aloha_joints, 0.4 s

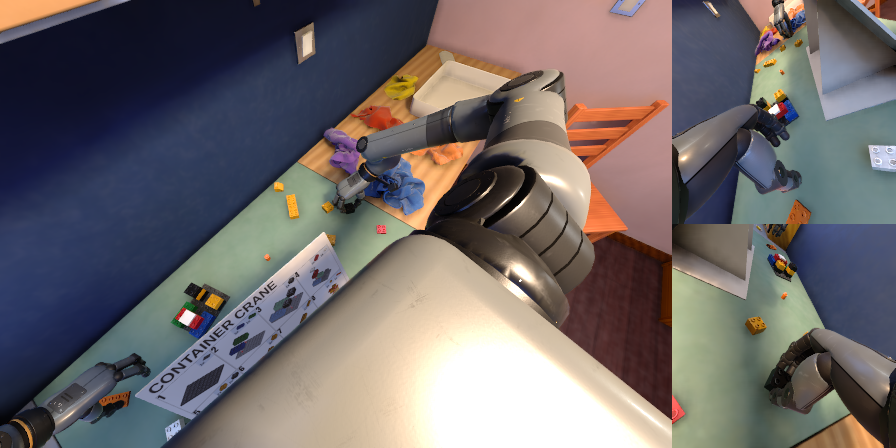R joints 30 82 -69 90 137 -35 -91, 429 -394 48, 1 1 -100, 41 91 1, 27, tips 17 23 123, 25 66 125, 6 66 124, -13 40 59. L joints -12 82 -25 119 97 -35 -55, 373 323 94, 0 0 -100, -43 90 0, 50, tips 17 -13 124, 27 -80 125, 6 -80 124, -13 -40 66. Torso joints 779. Base. Camera 101 -45 737, 38 -34 -86, -66 -75 0
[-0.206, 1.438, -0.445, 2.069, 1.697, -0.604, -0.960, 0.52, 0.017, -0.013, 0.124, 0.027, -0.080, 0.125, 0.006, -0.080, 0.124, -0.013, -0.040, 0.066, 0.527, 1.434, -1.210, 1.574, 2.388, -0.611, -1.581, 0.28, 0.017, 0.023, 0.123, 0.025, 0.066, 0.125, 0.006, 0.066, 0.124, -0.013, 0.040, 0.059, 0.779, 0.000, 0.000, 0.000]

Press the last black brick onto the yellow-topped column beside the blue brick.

[-0.206, 1.439, -0.443, 2.069, 1.701, -0.605, -0.961, 0.52, 0.017, -0.013, 0.124, 0.027, -0.080, 0.125, 0.006, -0.079, 0.124, -0.013, -0.040, 0.066, 0.611, 1.569, -1.195, 1.760, 2.333, -0.698, -1.506, 0.13, 0.018, 0.033, 0.122, 0.025, 0.061, 0.124, 0.006, 0.062, 0.123, -0.013, 0.041, 0.057, 0.778, 0.000, 0.000, 0.000]
